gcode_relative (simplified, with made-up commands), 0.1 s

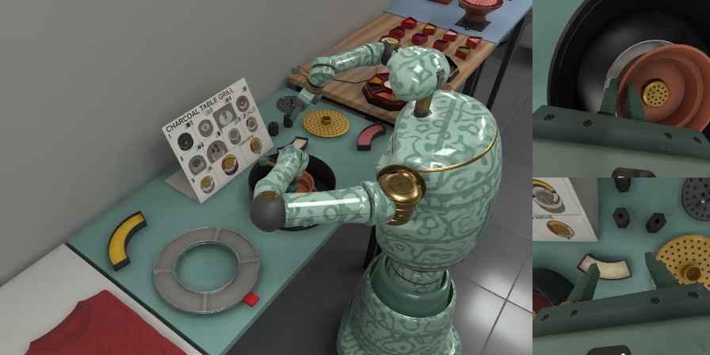R 552 -236 141, 39 1 -92, 1 -100 0, 72. L 464 123 57, 28 -15 -95, -32 -95 5, 13. Base. Camera 18 1128 1130, 32 -67 -67, -90 -44 0

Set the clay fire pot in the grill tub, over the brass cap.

T2 G91 G1 X-0.1 Y0.4 Z-4.2 A0.0 B0.0 C0.0 S0.0
